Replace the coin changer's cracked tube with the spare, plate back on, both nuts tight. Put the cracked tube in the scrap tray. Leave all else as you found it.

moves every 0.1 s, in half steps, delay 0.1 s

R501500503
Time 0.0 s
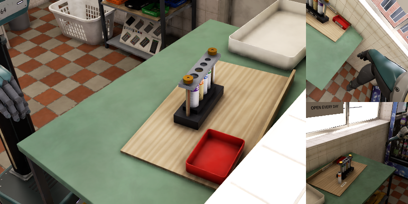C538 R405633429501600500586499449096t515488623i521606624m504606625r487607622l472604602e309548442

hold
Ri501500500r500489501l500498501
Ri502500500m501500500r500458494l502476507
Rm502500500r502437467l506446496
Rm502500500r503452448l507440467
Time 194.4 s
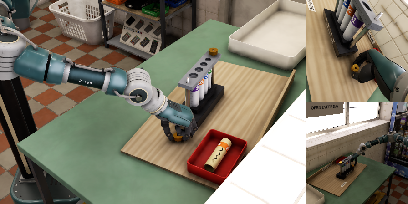C538 R509679445500600500599500516021t515529624i524566625m507564625r490540564l479540558e409601435

R498498503t501514496i499493498m499493497r500500497l501500497
R498494503t501514496m500492497r500500497
R498484503i499492498l500500498
R498466503500498500500r500500497l500500498
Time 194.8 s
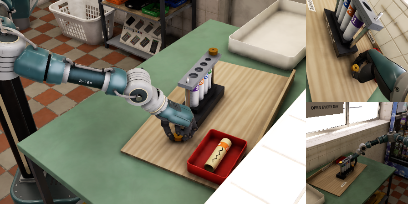C538 R509679445500600500599500516020t515530624i524566625m506564625r491540561l479540555e409601435

R498450503500494500500t501515496l500500498
R498432503500486500500r499501497l500501498
R498416503500476500500l500501498e493480496
R499400504500470500500e497478498
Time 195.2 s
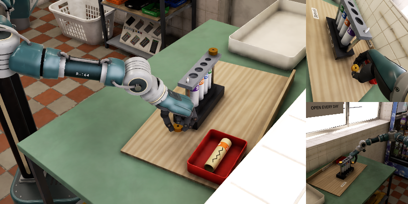C538 R509669445500600500598500522020t515530624i524566625m507564625r490541558l479540553e407599434

R499390504500466500500r500501499l500501499e503478499
R499388504502466501500
R500388507502464501500
R502396508500466500500t500515495r500502499
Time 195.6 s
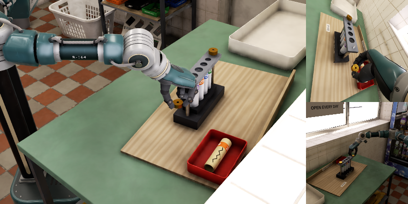C538 R509647446500600500590500544020t515530624i524566625m507564625r490542557l478542551e406594434

R502406511500470500500
R502424511500478500500
R503442514500482500500
R507464519500486500500
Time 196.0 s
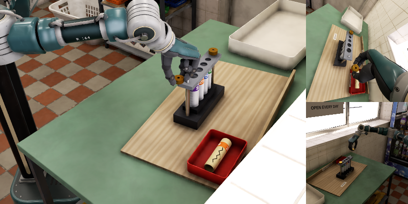C538 R510630447500600500580500560020t514530624i524565625m507564625r490543556l478542551e411591435

R509488527500486500500
R514508540500486500500
R518520553500482500500
R520528556500482500500e537504517
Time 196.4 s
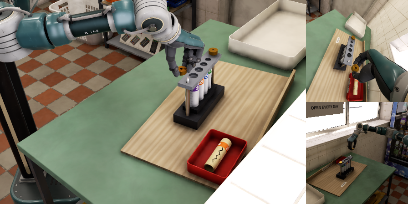C538 R513629455500600500572500570020t514530624i524565625m507564625r490543556l478542551e417591438

R519532551500484500500e532506516
R512530537500490500500e523504513
R505526522500494500500
R499516509
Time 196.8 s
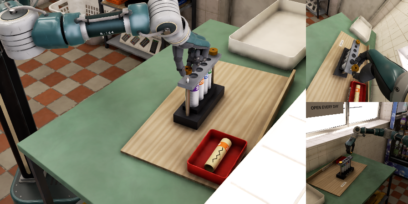C538 R516635462500600500566500575020t514530624i524565625m507564625r490543556l478542551e421592440

R498506503
hold
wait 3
Rt502515496
hold
